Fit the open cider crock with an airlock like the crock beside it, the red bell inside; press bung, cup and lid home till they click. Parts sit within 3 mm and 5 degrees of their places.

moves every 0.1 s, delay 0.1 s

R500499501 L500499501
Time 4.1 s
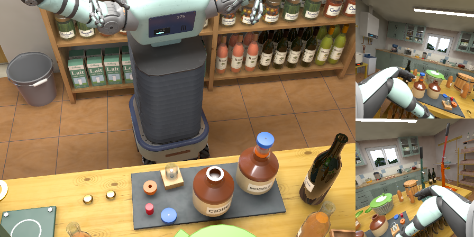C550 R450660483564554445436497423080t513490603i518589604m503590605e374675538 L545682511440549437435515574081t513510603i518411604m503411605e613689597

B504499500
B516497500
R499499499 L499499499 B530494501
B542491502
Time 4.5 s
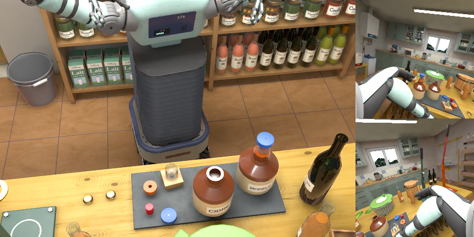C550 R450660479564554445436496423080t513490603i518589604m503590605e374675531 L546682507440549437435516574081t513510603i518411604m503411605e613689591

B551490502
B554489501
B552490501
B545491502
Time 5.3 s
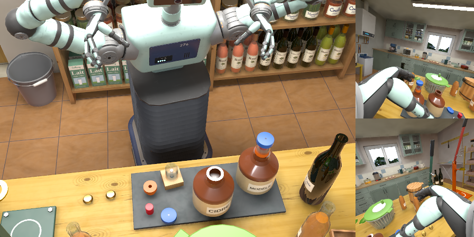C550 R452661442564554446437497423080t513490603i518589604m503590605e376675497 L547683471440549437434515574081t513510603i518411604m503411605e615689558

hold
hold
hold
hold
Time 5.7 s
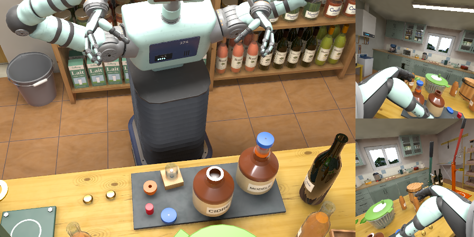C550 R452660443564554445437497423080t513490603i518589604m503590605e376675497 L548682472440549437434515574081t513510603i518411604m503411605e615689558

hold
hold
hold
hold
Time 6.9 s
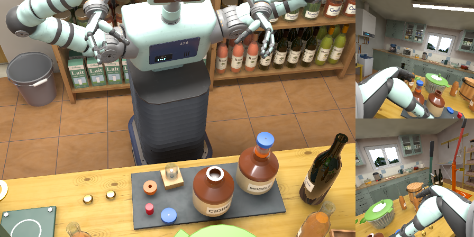C550 R452660443564554445437497423060t513490603i513588604m505537566e376675497 L548682472440549437434515574081t513510603i518411604m503411605e615689558

hold
R496505500499497498500t500504501i500495501
R493512497499493496500t500510501i500490501
R488521493498490493500t500512501i500488500
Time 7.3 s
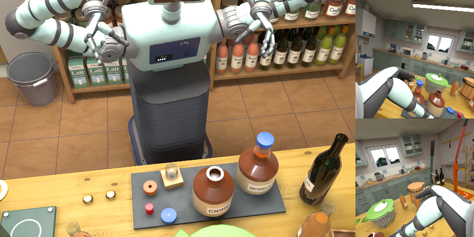C550 R451663443568552448441498420053t513494604i513582606m505537563e373680497 L548682472440549437434515574081t513510603i518411604m503411605e615689558

R485529490497487491500t500505501i500497500
R484537487497485491500t500513501i500491501m500500498
R485542486497484492500t500503500i500498500m500500499
R488546484497484493500t500501499i500500499
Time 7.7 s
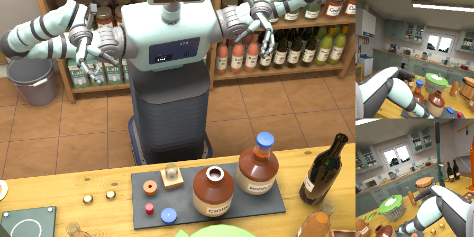C550 R445679437584539463459501409036t513506605i513572607m505537562e361704497 L547682472440549437434515574081t513510603i518411604m503411605e615689558

R491548483496484494500t500499499i500502499m500500501
R495549481496486496500t500507500i500495500m500499500
R497549480497488498500t501520499i501481499m500500497e498534509
R501548479498490501500t500503500i500498500m499500500e500521504
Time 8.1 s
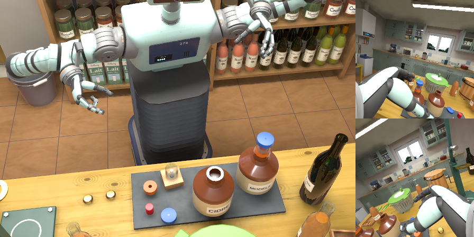C550 R443701429593532481480498402027t513511605i513567606m505536561e358726502 L547682472440549437434515574081t513510603i518411604m503411605e615689558

R504547479499492503500t500494500i500507500m500500501e501511499
R508546478499494505500m500500502
R511545477499496508500
R515544477500497510500
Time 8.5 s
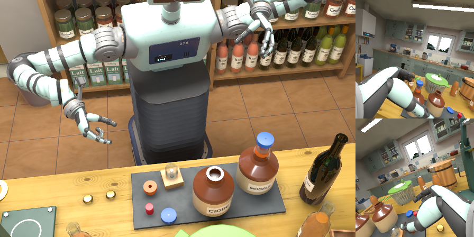C550 R446723419592538489491495401036t513506605i513573606m505536562e359728499 L547682472440549436434515574081t513510603i518411604m503411605e615689558

R517542476502499512500
R519539475503501514500e515493465
R521536475503503515500
R521530478503504515500
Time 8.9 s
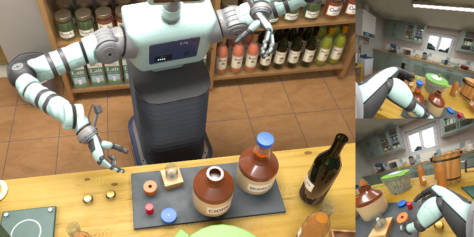C550 R454740409585553492492497400037t513505605i513574606m505536562e363724489 L548682472440549436434515574081t513510603i518411604m503411605e615689558

R519523481503504513500
R514513487502503510500
R508506493502503506500
R504502498501502503500
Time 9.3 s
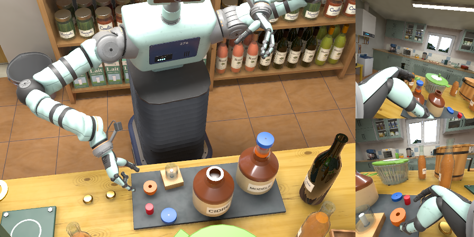C550 R461751402574567491488500401037t513505605i513574606m505536562e372730474 L548682472440549437434515574081t513510603i518411604m503411605e615689559

R502500500
hold
hold
hold
hold
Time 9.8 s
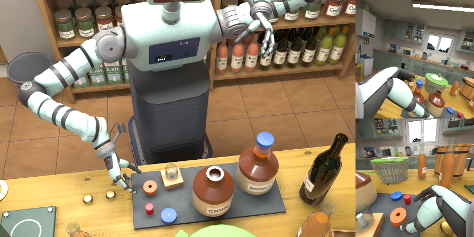C550 R462751401573568491487500401037t513505605i513574606m505536562e373731473 L548682472440549437434515574081t513510603i518411604m503411605e615689559

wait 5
R499497501
hold
hold
hold
R507503501
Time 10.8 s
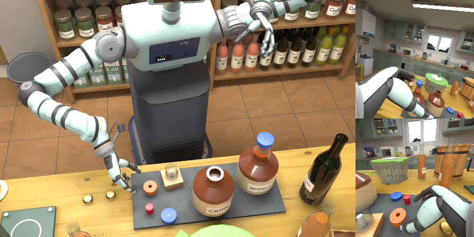C550 R461751401573568491487500401037t513505605i513574606m505536562e373730474 L548682472440549437434515574081t513510603i518411604m503411605e615689559

R514509501500500501500
R518513501
R519514500
R514511500
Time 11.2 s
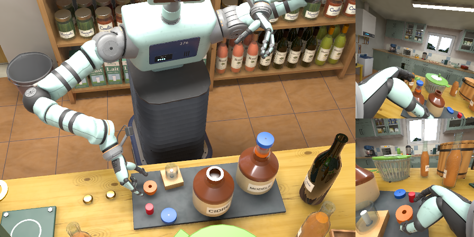C550 R468756401572569491487500401037t513505605i513574606m505536562e376734471 L548682472440549437434515574081t513510603i518411604m503411605e615689559

R508506500t500501500
R503502501t500503500i500497500
R501500501
Rt500503500
